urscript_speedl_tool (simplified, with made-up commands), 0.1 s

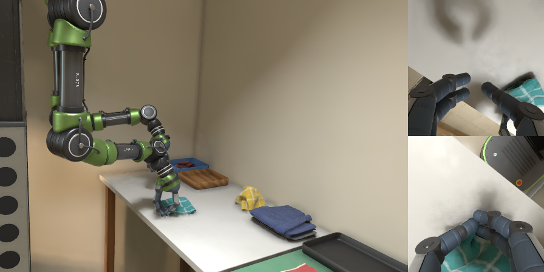R -110 561 1290, -5 100 2, -96 -6 29, 0, tips 0 -6 143, 12 5 145, -12 7 145. L -173 465 1516, -6 98 -17, 95 0 -32, 15, tips 0 16 145, 12 -16 147, -12 -15 147. Base. Camera 1376, 1 20 98, 100 -6 0

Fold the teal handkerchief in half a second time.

right: speedl(in_tool([0.000, 0.002, -0.028, 0.00, 0.00, 0.00]), a=5)
right: rq_move(255)
right: set_thumb([0.000, 0.000, 0.000])
right: set_index([0.000, 0.000, 0.000])
right: set_middle([0.000, 0.000, 0.000])
left: speedl(in_tool([0.000, 0.000, 0.000, 0.00, 0.00, 0.00]), a=5)
left: rq_move(225)
left: set_thumb([0.000, 0.000, 0.000])
left: set_index([0.000, 0.000, 0.000])
left: set_middle([0.000, 0.000, 0.000])
set_base([0.000, 0.000, 0.00])
